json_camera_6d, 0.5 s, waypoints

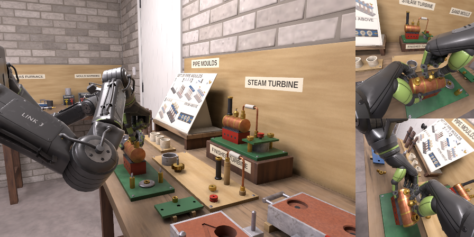R -150 63 870, 1 98 19, 34 -18 92, 1, tips 6 36 125, 24 58 126, 7 45 70, -9 41 62, -22 40 56. L -166 95 916, 29 82 -49, -91 8 -41, 44, tips 15 -16 124, 21 -74 125, 4 -75 125, -13 -69 122, -27 -71 109. Camera 1196, -1 -98 -18
{"right": {"position": [-0.150, 0.063, 0.870], "rotation": [-0.939, -0.054, 0.341, 0.345, -0.180, 0.921], "gripper": 0.001, "thumb": [0.006, 0.036, 0.125], "index": [0.024, 0.058, 0.126], "middle": [0.007, 0.045, 0.070], "ring": [-0.009, 0.041, 0.062], "little": [-0.022, 0.040, 0.056]}, "left": {"position": [-0.166, 0.095, 0.916], "rotation": [0.297, -0.565, -0.770, -0.908, 0.081, -0.410], "gripper": 0.044, "thumb": [0.015, -0.016, 0.124], "index": [0.021, -0.074, 0.125], "middle": [0.004, -0.075, 0.125], "ring": [-0.013, -0.069, 0.122], "little": [-0.027, -0.071, 0.109]}}

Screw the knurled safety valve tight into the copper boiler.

{"right": {"position": [-0.150, 0.062, 0.870], "rotation": [-0.939, -0.053, 0.341, 0.345, -0.180, 0.921], "gripper": 0.000, "thumb": [0.018, 0.044, 0.122], "index": [0.018, 0.052, 0.123], "middle": [0.007, 0.045, 0.070], "ring": [-0.010, 0.041, 0.062], "little": [-0.021, 0.040, 0.056]}, "left": {"position": [-0.166, 0.095, 0.916], "rotation": [0.297, -0.563, -0.771, -0.909, 0.081, -0.410], "gripper": 0.029, "thumb": [0.016, -0.030, 0.122], "index": [0.021, -0.067, 0.124], "middle": [0.004, -0.070, 0.124], "ring": [-0.012, -0.068, 0.122], "little": [-0.027, -0.071, 0.109]}}
